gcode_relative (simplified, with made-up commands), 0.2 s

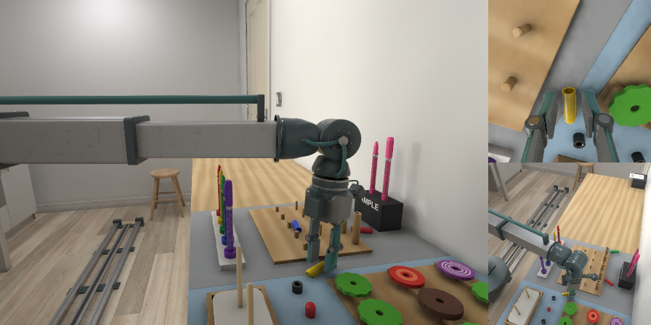R 913 -161 846, -8 -4 -100, 49 -87 0, 27. Base. Camera 701 -599 1141, 15 96 -22, 99 -15 -2

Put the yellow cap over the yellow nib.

G91 G1 X0.2 Y0.1 Z-3.9
